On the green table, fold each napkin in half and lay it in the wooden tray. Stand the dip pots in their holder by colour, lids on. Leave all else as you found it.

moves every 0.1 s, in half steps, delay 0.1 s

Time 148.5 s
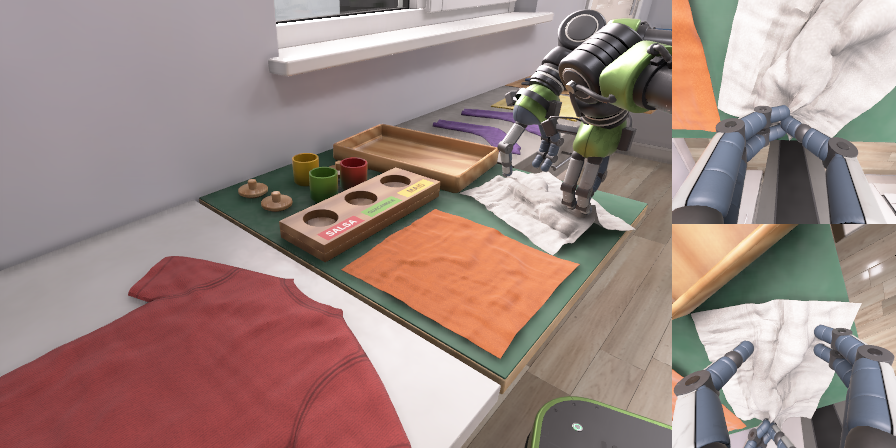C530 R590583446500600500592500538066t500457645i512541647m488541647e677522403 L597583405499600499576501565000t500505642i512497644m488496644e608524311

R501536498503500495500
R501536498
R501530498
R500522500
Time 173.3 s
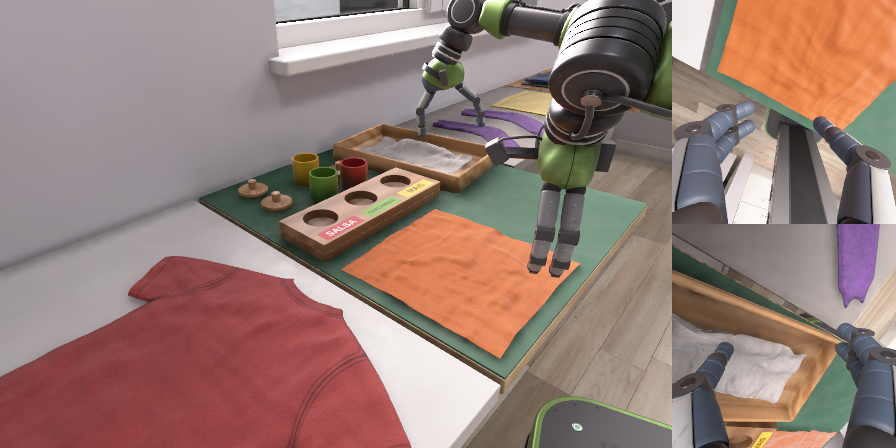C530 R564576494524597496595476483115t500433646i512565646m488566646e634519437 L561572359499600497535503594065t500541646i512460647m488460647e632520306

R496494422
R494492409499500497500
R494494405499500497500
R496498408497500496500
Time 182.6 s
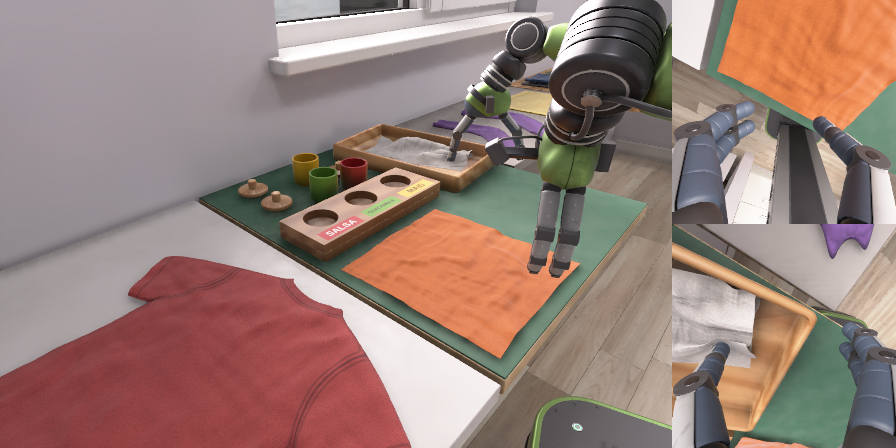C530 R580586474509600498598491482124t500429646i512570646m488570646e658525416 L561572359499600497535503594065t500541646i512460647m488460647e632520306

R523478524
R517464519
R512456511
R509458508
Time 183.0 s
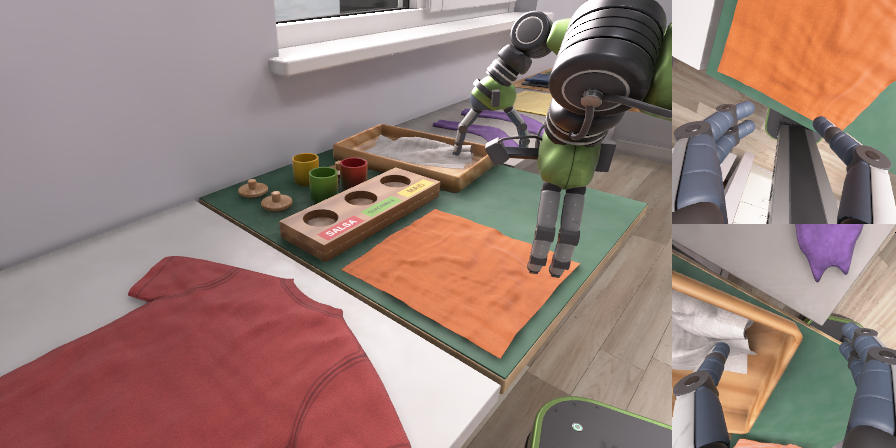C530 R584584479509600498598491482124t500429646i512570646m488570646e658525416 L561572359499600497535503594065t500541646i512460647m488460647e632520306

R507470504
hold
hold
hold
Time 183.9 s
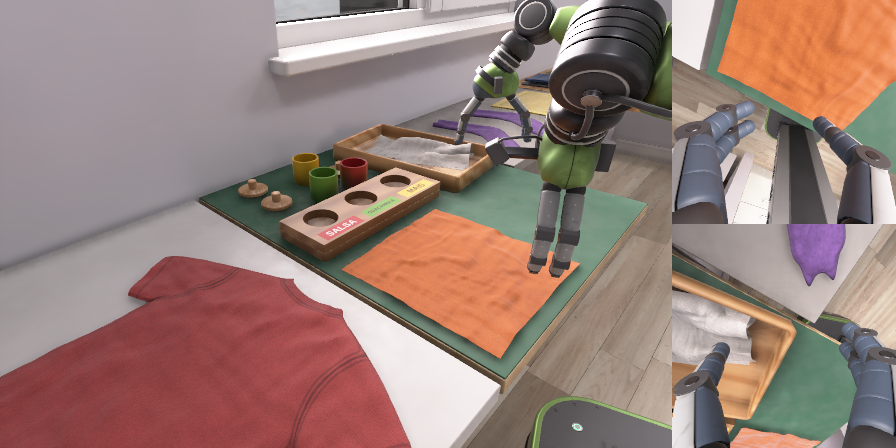C530 R584579479509600499598491482124t500429646i512570646m488570646e658525416 L561572359499600497535503594065t500541646i512460647m488460647e632520306

R460522452
R471532463500500504500
R483540477501500503500
R492540486
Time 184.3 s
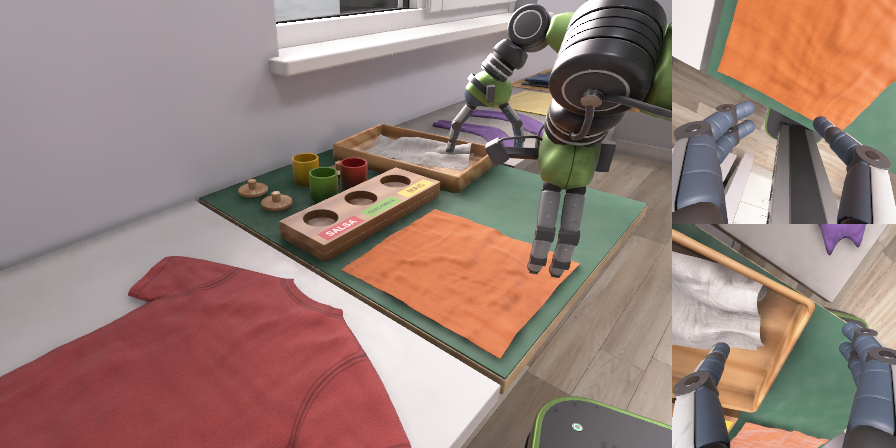C530 R577582472507600499598493483124t500429646i512570646m488570646e659525416 L561572359499600497535503594065t500541646i512460647m488460647e632520306

R497532494
R499522497
R500512500
hold
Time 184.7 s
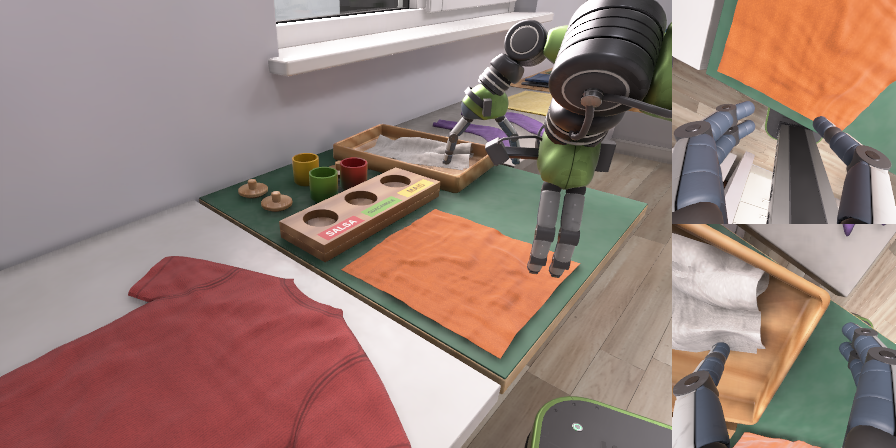C530 R576587470506600499598494482124t500429646i512570646m488570646e659525416 L561572359499600497535503594065t500541646i512460647m488460647e632520306

hold
hold
R499500493
R498500487t500500499
R493498480
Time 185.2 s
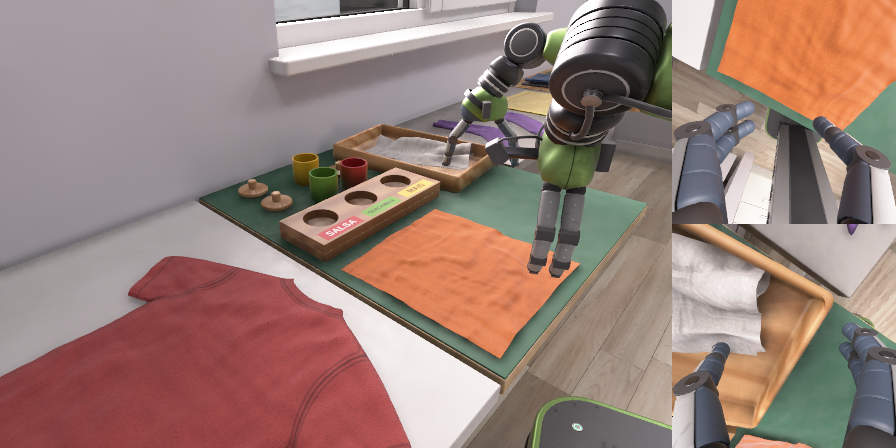C530 R576588470506600499598494482124t500429646i512570646m488570646e659525416 L561572359499600497535503594065t500541646i512460647m488460647e632520306

R490498476
R488498477
R488498480
R492500486
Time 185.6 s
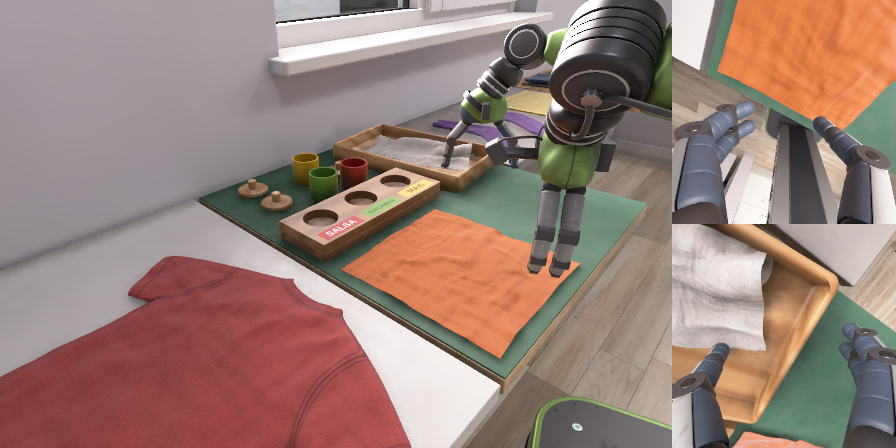C530 R574588467506600499598494482124t500429645i512570646m488570646e659525415 L561572359499600497535503594065t500541646i512460647m488460647e632520306

hold
hold
R501498498
hold
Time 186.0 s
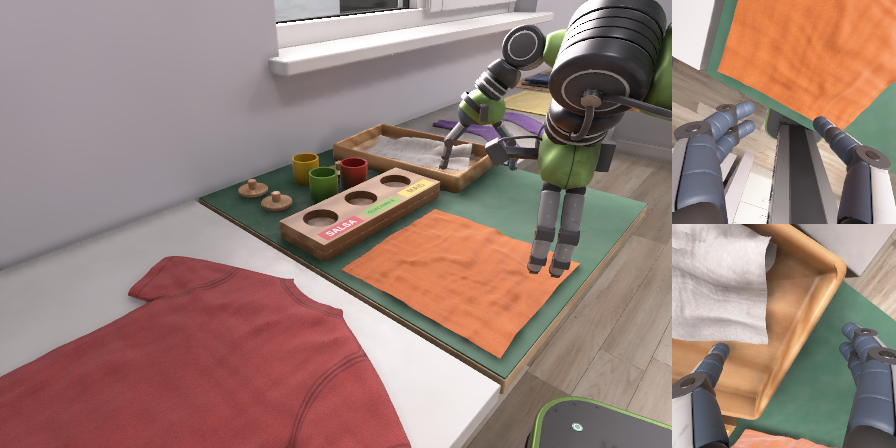C530 R573588465506600499598494482124t500429645i512570646m488570646e659525416 L561572359499600497535503594065t500541646i512460647m488460647e632520306

hold
R501492498t500510500i500491500m500490500
R501482498t500513500i500487500m500487500
R501466498t500513500i500487500m500487500
R500454500t500513500i500488500m500488500
R494452503501500503500t500513500i500487500m500487500
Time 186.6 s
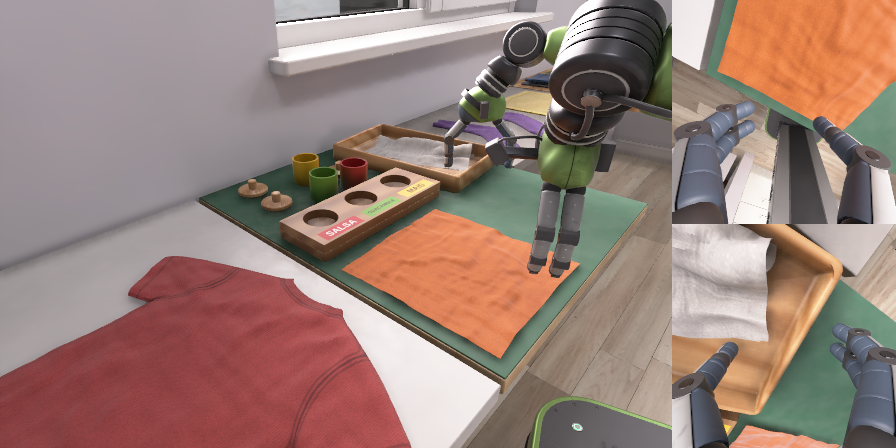C530 R573586465506600499598494482100t500441645i512558646m488558646e659525415 L561572359499600497535503594065t500541646i512460647m488460647e632520306

R486460508t500513500i500487500m500487500
R473474515500500504500t500513500i500488500m500487500
R463484521501500507500t500512500i500488500m500487500
R458492522501500507500t500503500i500497500m500497500
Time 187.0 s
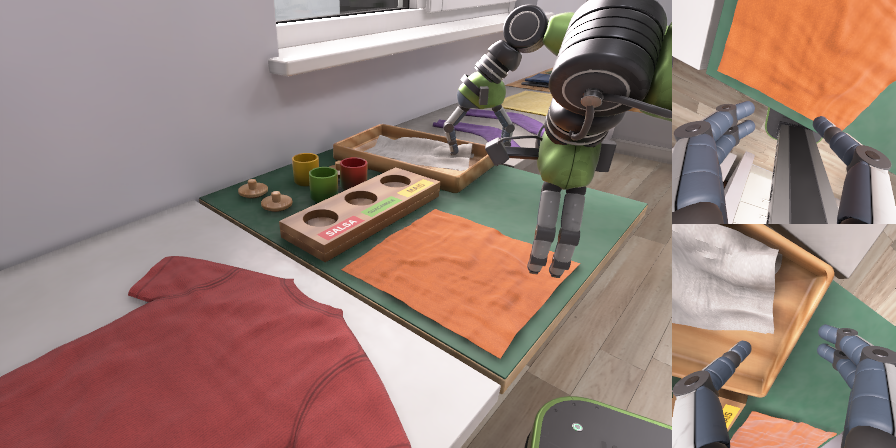C530 R571580466505600499598495482070t500456645i512544646m488543646e658525416 L561572359499600497535503594065t500541646i512460647m488460647e632520306

R457496524502500508500t500515498i500488499m500489499
R457496524502500508500t500504500i500495500m500496500
R457498524502500508500t500501500i500499500m500499500
R454496525501500510500t500497501i500500501m500500501
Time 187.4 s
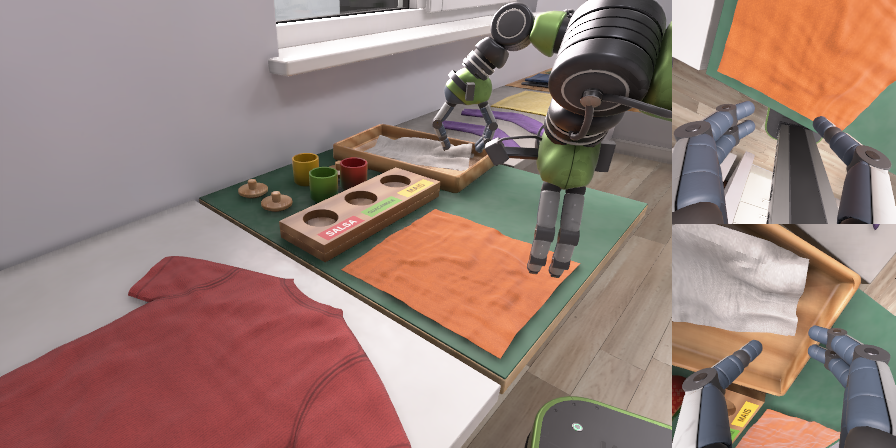C530 R564579470501600500598499482047t500469645i512533646m488533646e653524419 L561572359499600497535503594065t500541646i512460647m488460647e632520306

R455498523501500510500
R454496525501500510500
R458498522502500508500i500499500
R460500521502500508500
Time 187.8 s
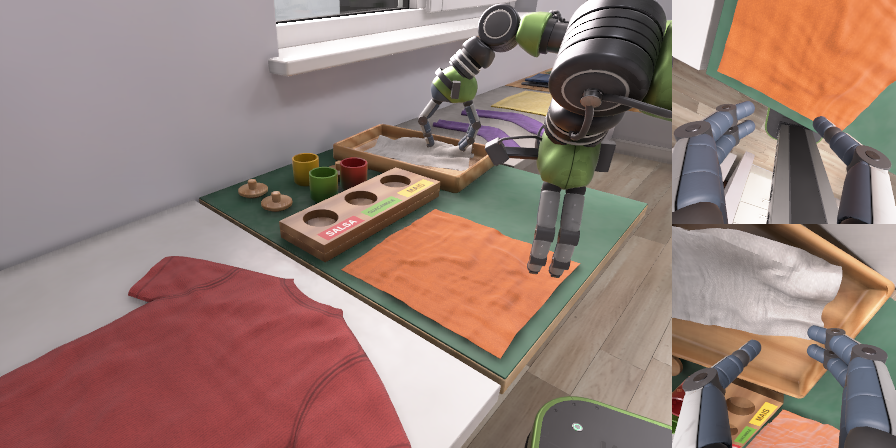C530 R557579474496600500598504482051t500466645i512534647m488533647e648524423 L561572359499600497535503594065t500541646i512460647m488460647e632520306

R470508517
R480518512
R490526506501500503500
R497532501
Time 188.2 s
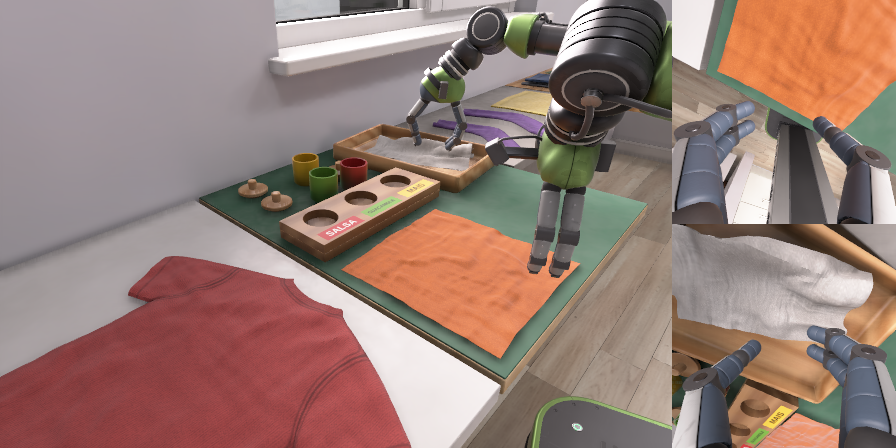C530 R551580477493600501598507482050t500466645i512533647m488533647e644523425 L561572359499600497535503594065t500541646i512460647m488460647e632520306

R500534500
R501532498
R501530498
R501522498
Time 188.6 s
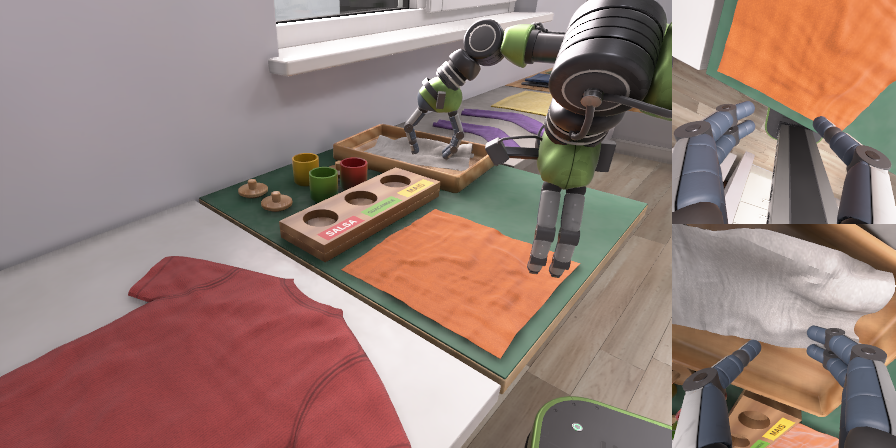C530 R551585477492600501598508482050t500466645i512533647m488533647e644523426 L561572359499600497535503594065t500541646i512460647m488460647e632520306

R501516498
hold
hold
hold
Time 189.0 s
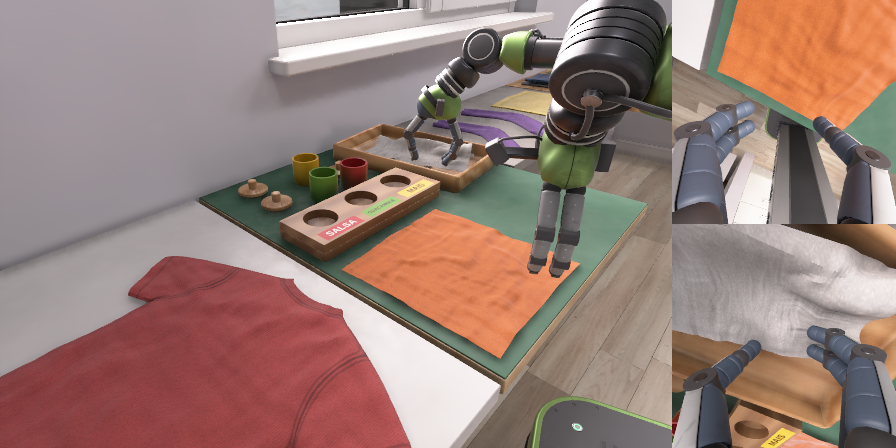C530 R550588477492600501598508482050t500466645i512533647m488533647e643523426 L561572359499600497535503594065t500541646i512460647m488460647e632520306

R498500495
R496500491
R491500483
R489500478
R485500473
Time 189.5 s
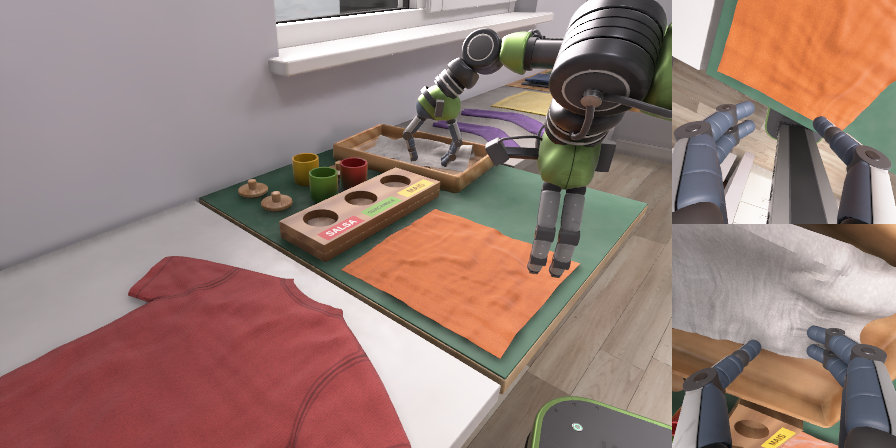C530 R550588476492600501598508482050t500466645i512533647m488533647e643523426 L561572359499600497535503594065t500541646i512460647m488460647e632520306

R484500471
R484500471m500501499
R484500471
R485500473
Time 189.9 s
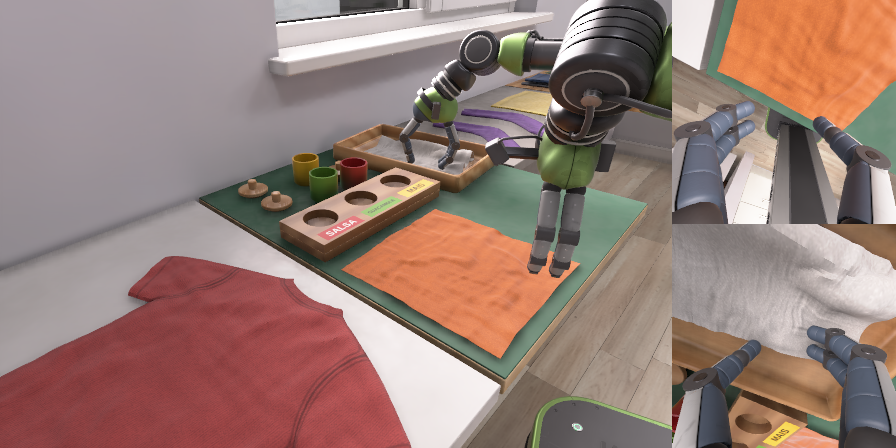C530 R547588472492600501598508482050t500466645i512533647m488533647e643523425 L561572359499600497535503594065t500541646i512460647m488460647e632520306

R488498477
Rm500500501
hold
hold
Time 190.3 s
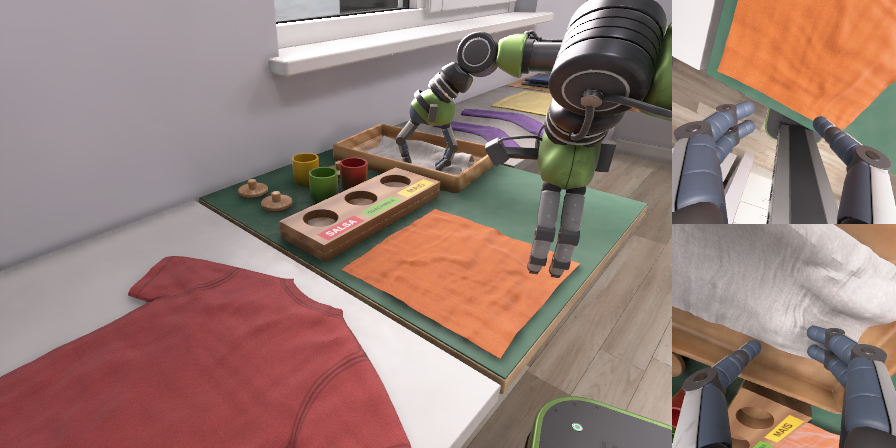C530 R545588469493600501598508482051t500466645i512533647m488533646e642523425 L561572359499600497535503594065t500541646i512460647m488460647e632520306

hold
R501494498
R501484498
R501460498
R500438500
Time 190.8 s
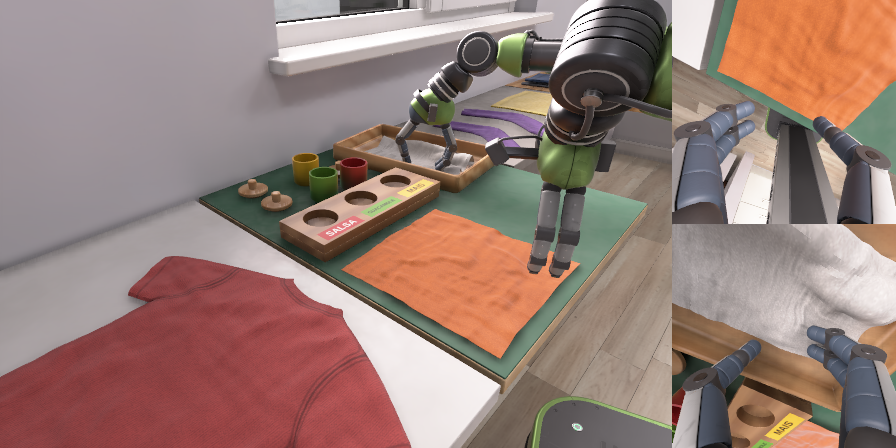C530 R545588468492600501598508482050t500466645i512533647m488533647e642523424 L561572359499600497535503594065t500541646i512460647m488460647e632520306

R502426501
R502430501
R503450499
hold
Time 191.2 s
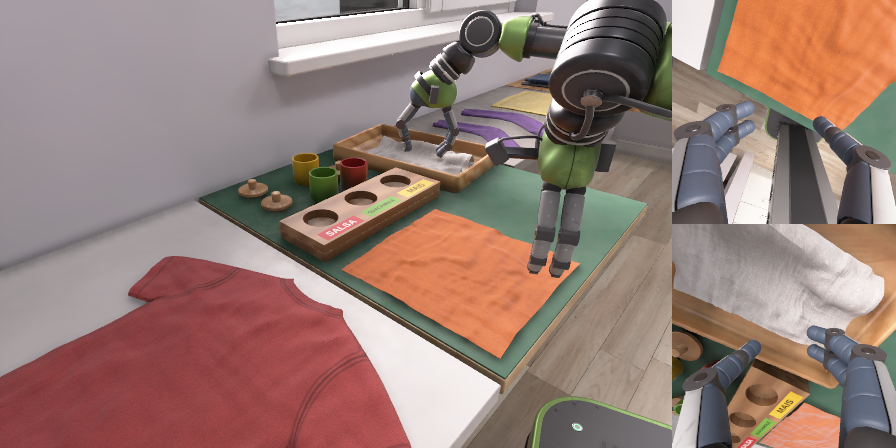C530 R545578468492600502598508482050t500466645i512533647m488533647e643523424 L561572359499600497535503594065t500541646i512460647m488460647e632520306

hold
hold
hold
R493500512504490497500t500496500i500504500m500504500
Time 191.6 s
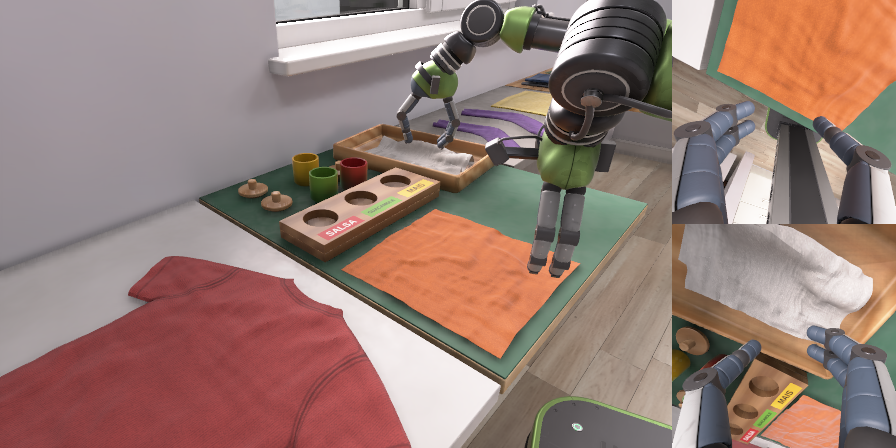C530 R545575468492600501598508482050t500466645i512533647m488533647e643523424 L561572359499600497535503594065t500541646i512460647m488460647e632520306

R483504527507480495500t500493500i500507500m500507500
R466508552512460491500i500507500
R453514572517444487500
R441516588520432484500
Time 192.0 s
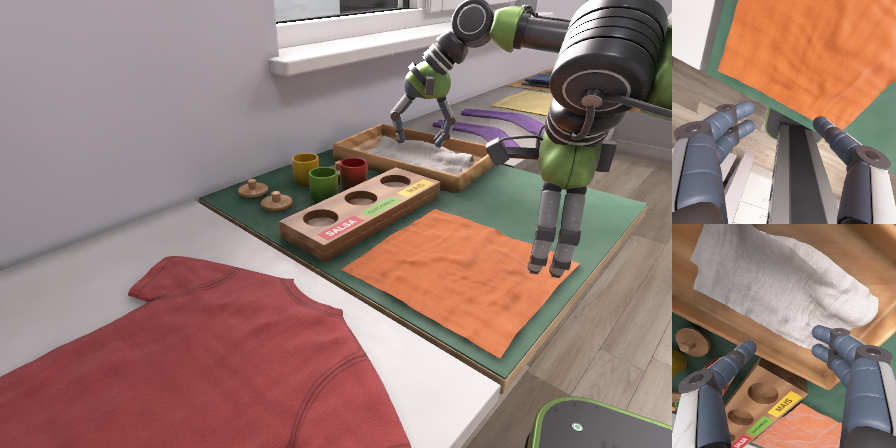C530 R542576473495600505600505495062t500460645i512539647m488539647e639522427 L561572359499600497535503594065t500541646i512460647m488460647e632520306

R437518595521426482500
R439520592520426484500
R444522583520432486500
R457530563515448490500
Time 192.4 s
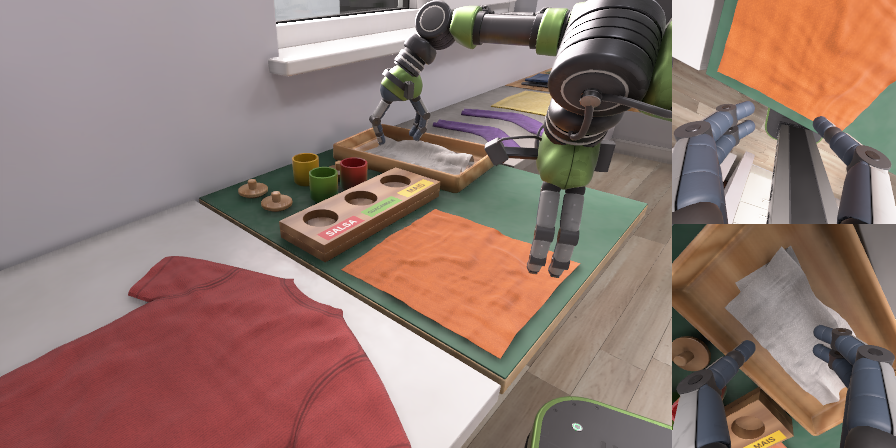C530 R532579488501599515594494533064t500459645i512540647m488540647e623515438 L561572359499600497535503594065t500541646i512460647m488460647e632520306

R473538540510466494500
R486542520
R495538509
R499528502
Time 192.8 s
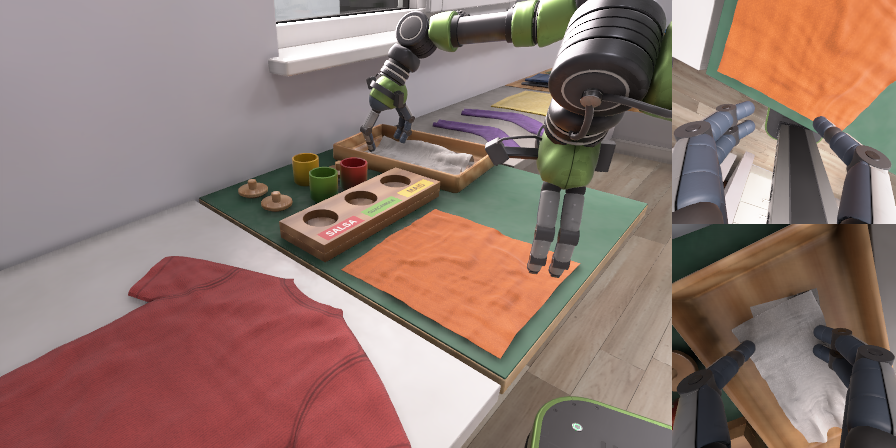C530 R527585495501598521586488550064t500459645i512540647m488540647e613507446 L561572359499600497535503594065t500541646i512460647m488460647e633520306

R500518500
R501510498
hold
hold
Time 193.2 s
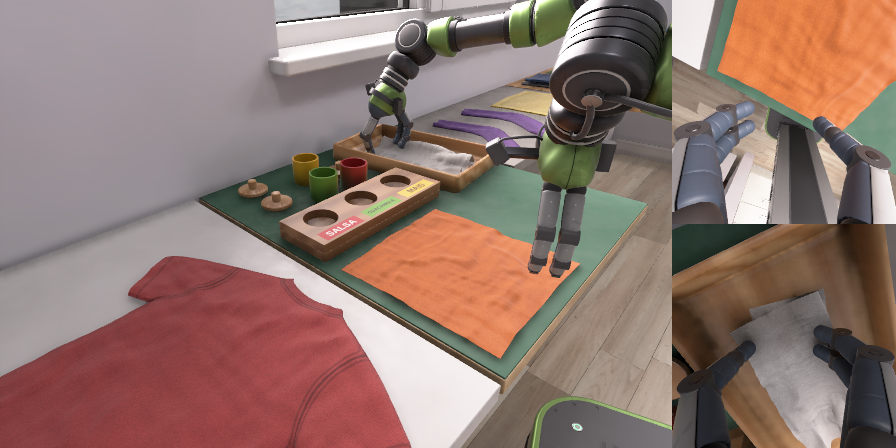C530 R527588495501598521586489550063t500460645i512540647m488540647e611506447 L561572359499600497535503594065t500541646i512460647m488460647e633519306

Rt500498500
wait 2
R504502505t500497501
R504500509
R507500516t500497501
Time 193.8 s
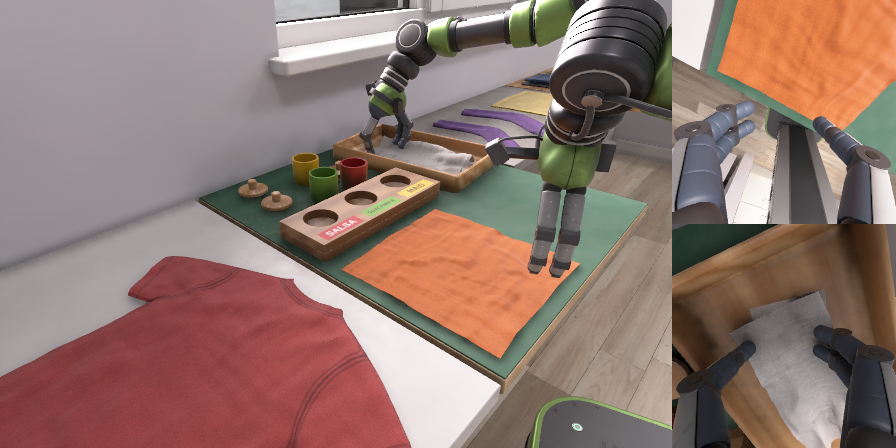C530 R527588495500598521586489550064t500459645i512540647m488540647e611506447 L561572359499600497535503594065t500541646i512460647m488460647e632520306

R511500522
R511500525
R511500522
Rt500502500i500498500m500498500
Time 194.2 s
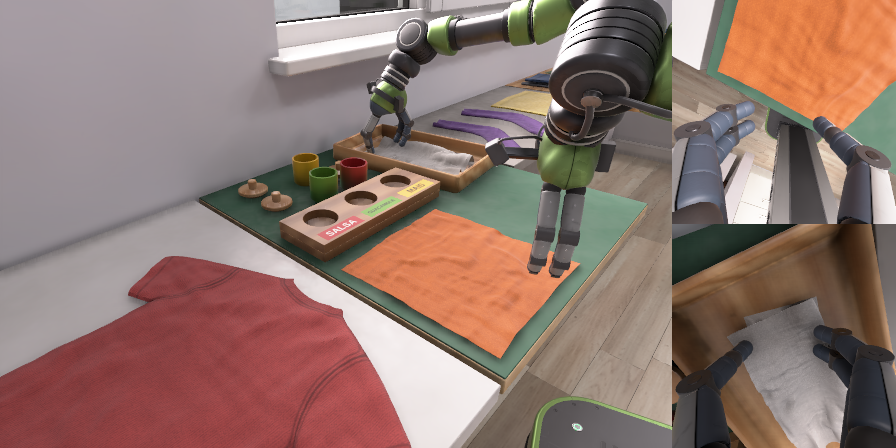C530 R528588498500598520586489550067t500456646i512540647m488540647e611505449 L561572359499600497535503594065t500541646i512460647m488460647e632520306

R507500508t500507499i500495499m500495499
Rt500512498i500491499m500491499
R504500500m500492499
Ri500494500m500494500
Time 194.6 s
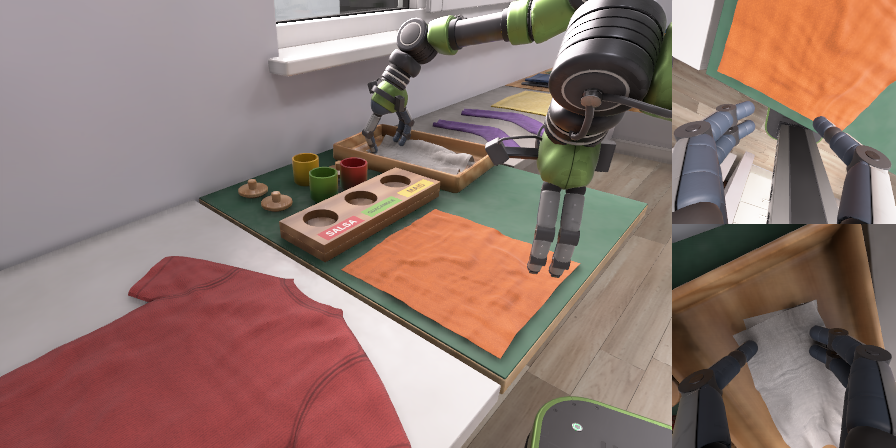C530 R529588500501598521586489550053t500464645i512534646m488534646e611504450 L561572359499600497535503594065t500541646i512460647m488460647e632520306

R501498498t500495501i500505501m500505501
Rt500491502i500509501m500509501
Rt500492501
hold
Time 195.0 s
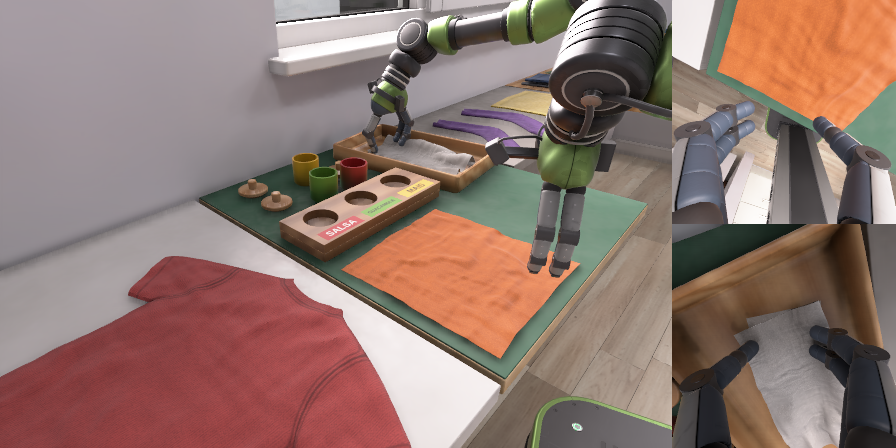C530 R529588500501598521586488550058t500462645i512538647m488537647e610504450 L561572359499600497535503594065t500541646i512460647m488460647e633520306

Rt500496500
hold
R501496498t500497500
R501490498t500497500
R501474498
R501454498t500500501
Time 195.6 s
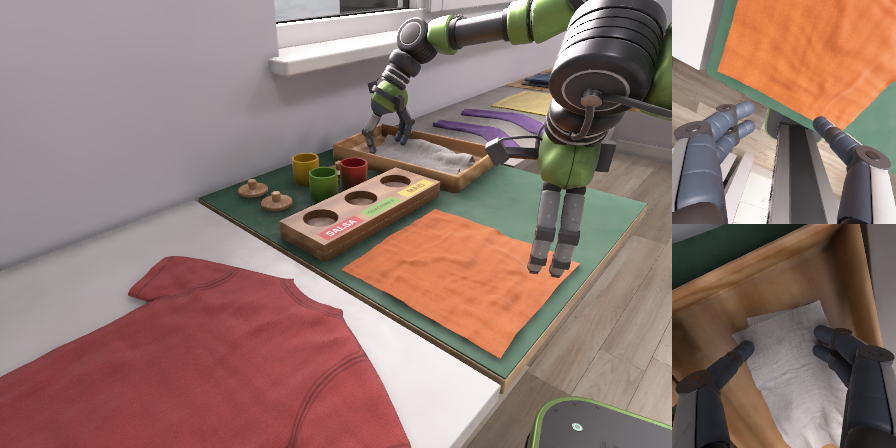C530 R529588500501598521586488550066t500457645i512540647m488540647e611505450 L561572359499600497535503594065t500541646i512460647m488460647e632520306

R503432495t500501500
R502416488t500502500
R505418462498498499500
R509428431497496498500
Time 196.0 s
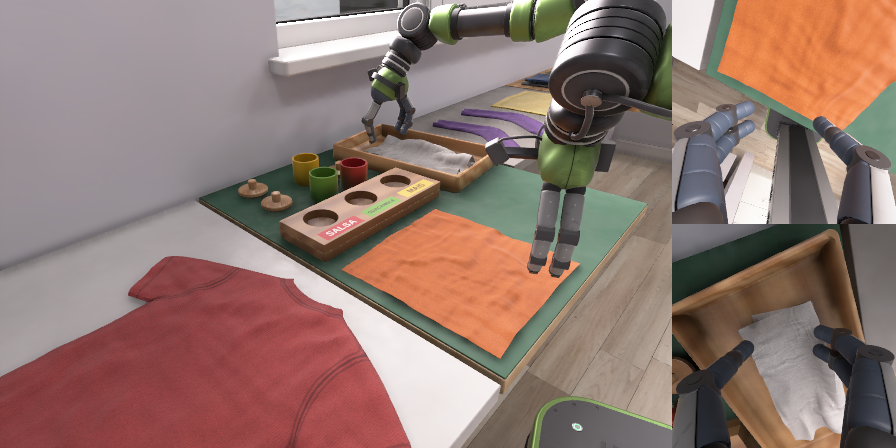C530 R528581500501598521586488550066t500457646i512540647m488540647e613507448 L561572359499600497535503594065t500541646i512460647m488460647e633520306

R513446392495494497500
R514458365494492499500
R515468348492490498500
R513472342492490498500
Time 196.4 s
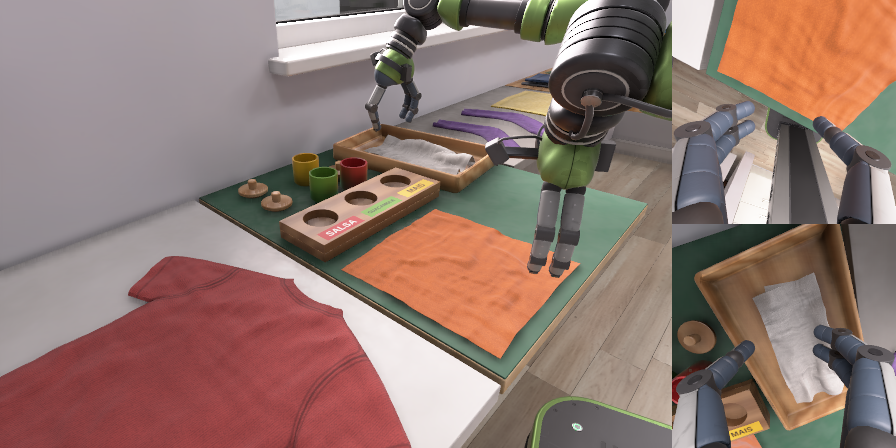C530 R530569486501598519584489553065t500458645i512540647m488540647e618512440 L561572359499600497535503594065t500541646i512460647m488460647e632520306

R507480341490488497500
R501490340488488498500
R495496339488486498500
R492502339486486497500
